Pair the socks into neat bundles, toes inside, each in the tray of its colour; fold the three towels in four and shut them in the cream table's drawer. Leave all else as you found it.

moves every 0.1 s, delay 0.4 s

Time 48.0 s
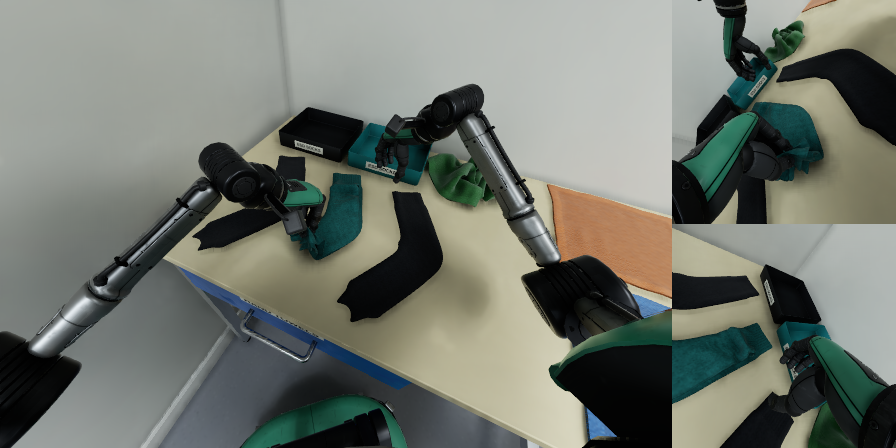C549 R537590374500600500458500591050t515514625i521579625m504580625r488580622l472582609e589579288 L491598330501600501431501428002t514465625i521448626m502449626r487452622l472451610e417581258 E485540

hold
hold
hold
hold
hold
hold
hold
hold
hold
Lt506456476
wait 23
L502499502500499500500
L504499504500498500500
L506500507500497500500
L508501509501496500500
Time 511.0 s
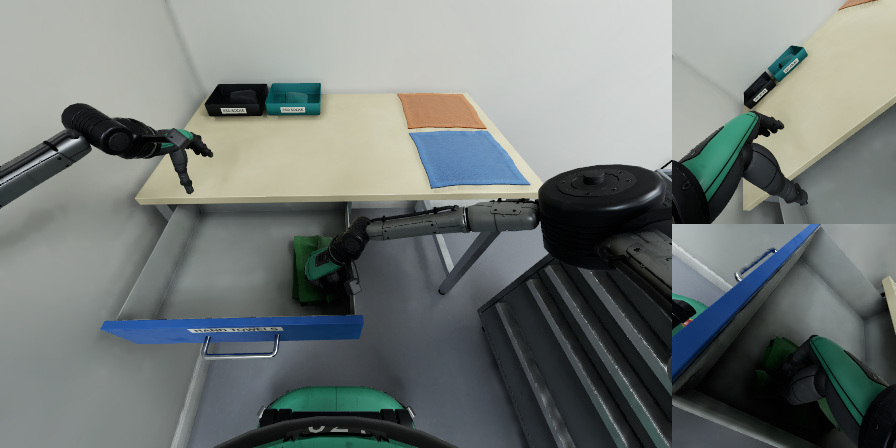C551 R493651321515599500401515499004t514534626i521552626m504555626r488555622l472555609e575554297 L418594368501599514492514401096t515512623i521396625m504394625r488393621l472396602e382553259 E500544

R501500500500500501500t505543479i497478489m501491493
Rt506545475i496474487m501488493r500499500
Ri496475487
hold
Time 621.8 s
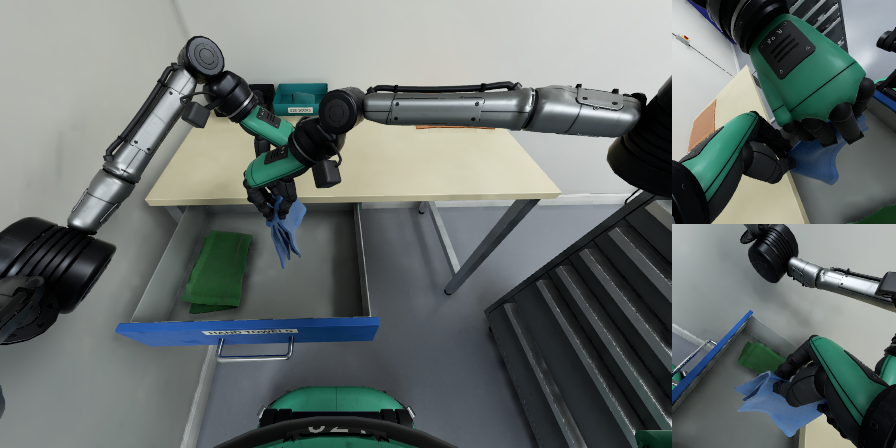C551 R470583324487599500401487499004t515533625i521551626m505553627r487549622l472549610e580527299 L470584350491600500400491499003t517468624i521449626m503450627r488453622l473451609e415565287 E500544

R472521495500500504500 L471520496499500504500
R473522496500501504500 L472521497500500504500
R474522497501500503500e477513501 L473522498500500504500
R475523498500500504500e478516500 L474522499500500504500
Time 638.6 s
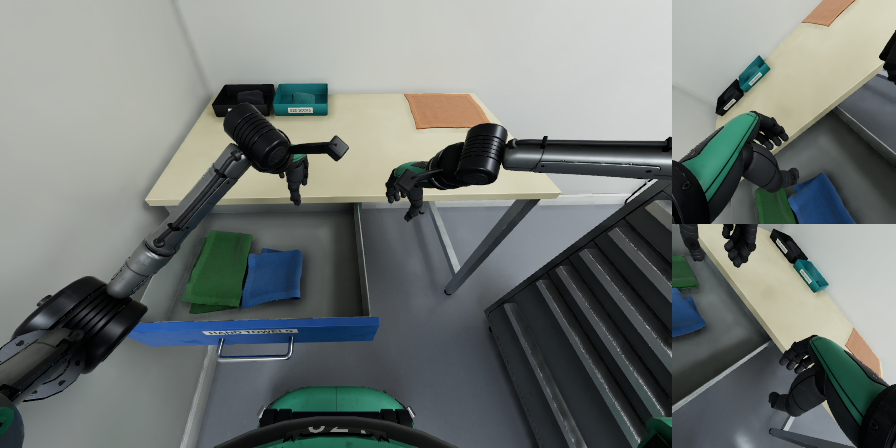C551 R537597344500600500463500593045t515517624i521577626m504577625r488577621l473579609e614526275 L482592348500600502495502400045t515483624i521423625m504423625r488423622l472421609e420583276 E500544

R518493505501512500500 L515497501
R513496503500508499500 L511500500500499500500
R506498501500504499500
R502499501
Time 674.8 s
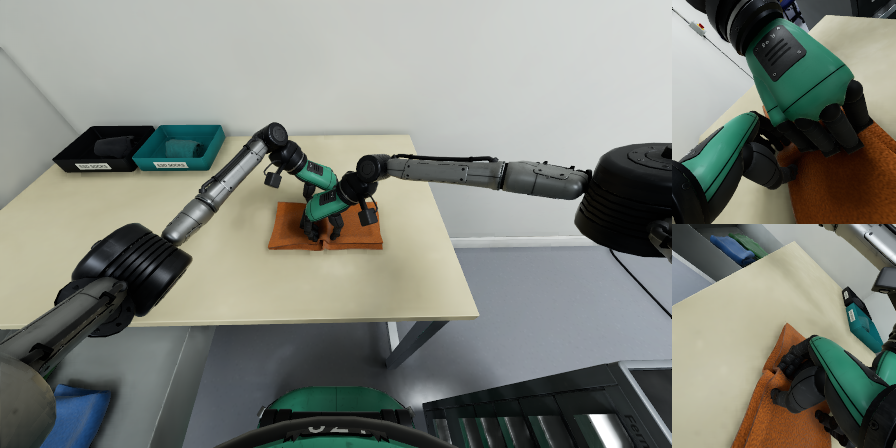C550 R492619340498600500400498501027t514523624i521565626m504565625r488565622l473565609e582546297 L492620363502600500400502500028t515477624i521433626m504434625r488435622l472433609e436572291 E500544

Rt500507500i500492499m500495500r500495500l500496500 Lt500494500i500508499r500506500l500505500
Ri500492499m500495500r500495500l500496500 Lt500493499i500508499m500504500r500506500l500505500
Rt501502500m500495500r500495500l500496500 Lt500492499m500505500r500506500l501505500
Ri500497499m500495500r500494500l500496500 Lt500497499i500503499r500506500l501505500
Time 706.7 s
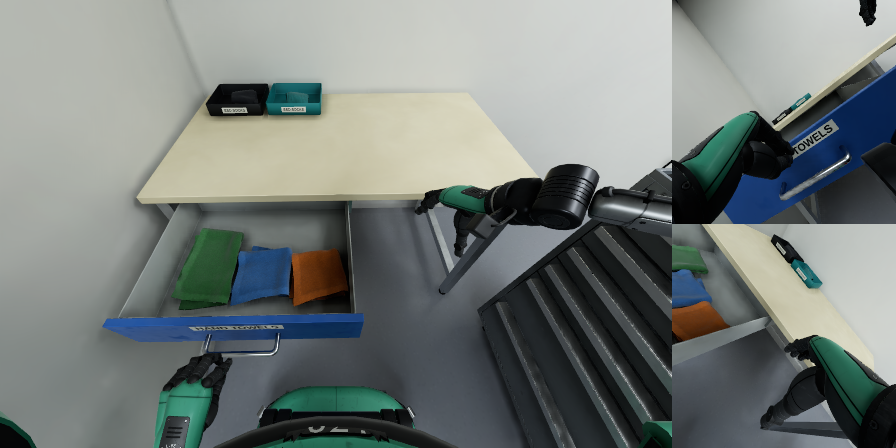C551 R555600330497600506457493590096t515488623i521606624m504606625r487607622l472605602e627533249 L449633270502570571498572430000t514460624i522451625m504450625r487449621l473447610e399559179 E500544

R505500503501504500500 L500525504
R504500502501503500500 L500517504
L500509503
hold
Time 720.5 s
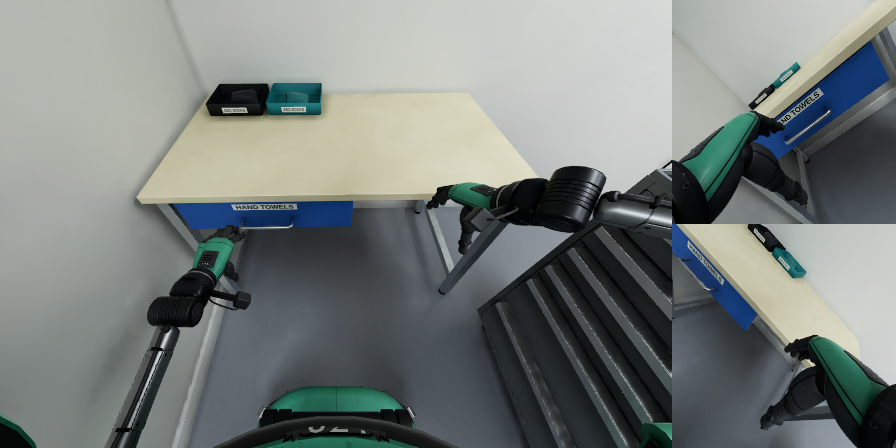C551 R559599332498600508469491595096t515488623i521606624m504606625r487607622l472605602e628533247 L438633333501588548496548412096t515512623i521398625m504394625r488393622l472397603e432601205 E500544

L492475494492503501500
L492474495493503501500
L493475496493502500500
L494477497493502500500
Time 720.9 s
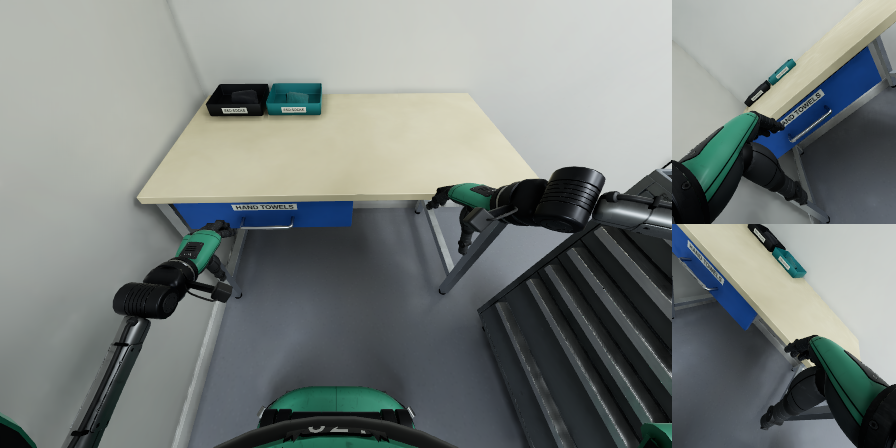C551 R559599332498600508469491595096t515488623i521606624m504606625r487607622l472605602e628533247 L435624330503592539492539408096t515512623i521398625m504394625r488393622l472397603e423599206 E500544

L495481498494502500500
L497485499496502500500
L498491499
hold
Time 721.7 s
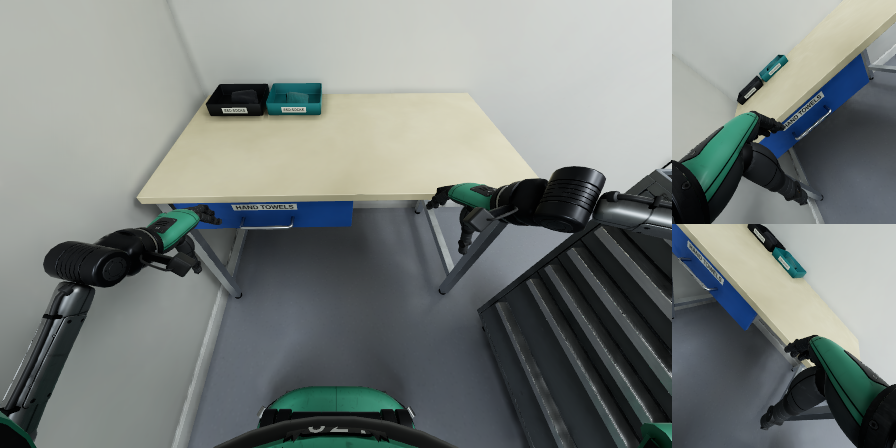C551 R559599332498600508469491595096t515488623i521606624m504606625r487607622l472605602e628533247 L431609326503597524487524404096t515512623i521398625m504394625r488393622l472397603e411595213 E500544

hold
hold
hold
hold
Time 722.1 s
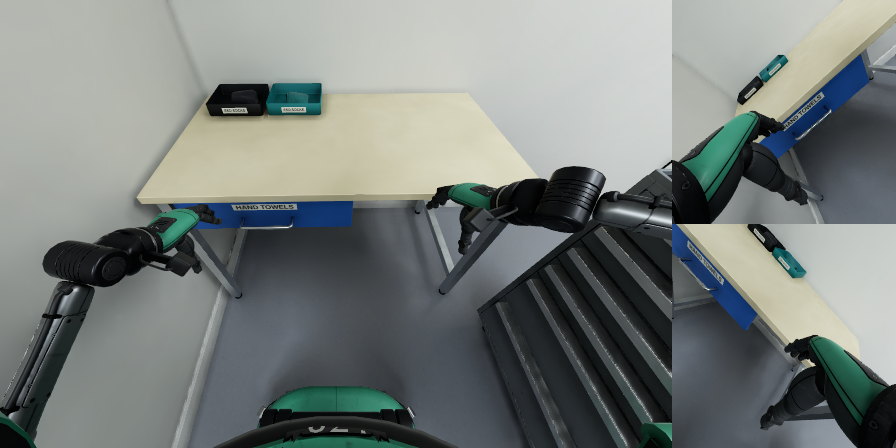C551 R559599332498600508469491595096t515488623i521606624m504606625r487607622l472605602e628533247 L431609326504597524487524404096t515512623i521398625m504394625r488393622l472397603e410595213 E500544

hold
hold
hold
hold
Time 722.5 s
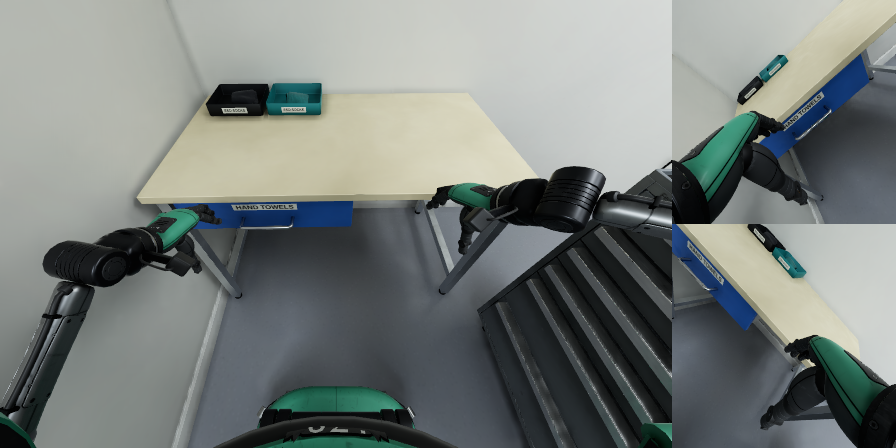C551 R559599332498600508469491595096t515488623i521606624m504606625r487607622l472605602e628533247 L431609327503597524487525404096t515512623i521398625m504394625r488393622l472397603e410595213 E500544

done
